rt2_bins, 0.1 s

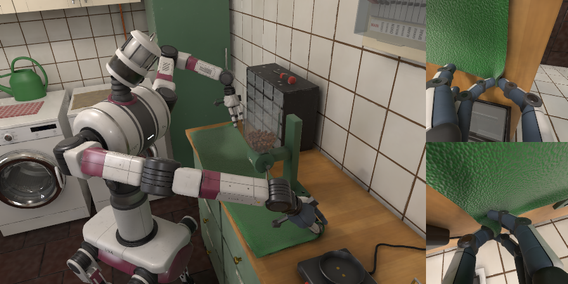R 826 13 913, 41 52 -75, -62 76 19, 0, tips 0 -4 145, 23 -7 142, 0 13 149, -23 -6 143. L 270 601 908, 20 -10 -97, -67 71 -22, 3, tips 0 11 145, 23 -78 145, 0 -9 147, -23 -78 145. Camera 920 -774 1640, -43 76 -49, 88 47 -6

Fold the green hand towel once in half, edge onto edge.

0 128 128 128 128 128 128 255 128 128 128 128 128 128 128 128 128 128 128 128 128 128 128 128 128 128 255 128 128 128 128 128 128 128 128 128 128 128 128
